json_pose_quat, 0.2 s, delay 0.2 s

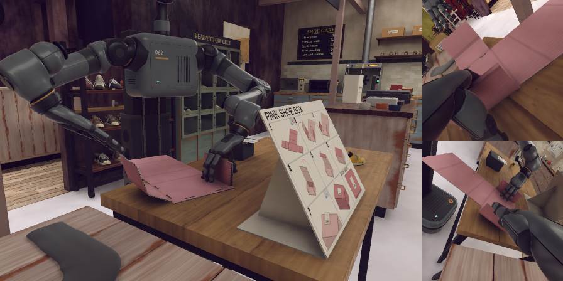R 416 -486 932, -1 -7 -100, 14 99 -7, 27, tips 58 103 74, 33 140 100, 6 153 101, -22 144 97. L 475 -57 820, 0 2 -100, 13 99 2, 96, tips 17 13 122, 29 -107 123, 6 -107 124, -18 -107 121. Base. Camera 1129 -696 1119, -72 66 -20, 67 74 1
{"right": {"position": [0.416, -0.486, 0.932], "rotation": [0.003, -0.071, -0.997, 0.033], "gripper": 0.027, "thumb": [0.058, 0.103, 0.074], "index": [0.033, 0.140, 0.100], "middle": [0.006, 0.153, 0.101], "ring": [-0.022, 0.144, 0.097]}, "left": {"position": [0.475, -0.057, 0.820], "rotation": [0.001, 0.065, 0.998, 0.009], "gripper": 0.096, "thumb": [0.017, 0.013, 0.122], "index": [0.029, -0.107, 0.123], "middle": [0.006, -0.107, 0.124], "ring": [-0.018, -0.107, 0.121]}, "base": [0.000, 0.000, 0.000]}

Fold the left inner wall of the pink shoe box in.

{"right": {"position": [0.418, -0.488, 0.929], "rotation": [0.004, -0.071, -0.997, 0.033], "gripper": 0.030, "thumb": [0.070, 0.093, 0.079], "index": [0.033, 0.137, 0.103], "middle": [0.006, 0.150, 0.104]}, "left": {"position": [0.475, -0.057, 0.813], "rotation": [-0.003, 0.064, 0.998, 0.023], "index": [0.029, -0.107, 0.124], "middle": [0.006, -0.110, 0.125]}}
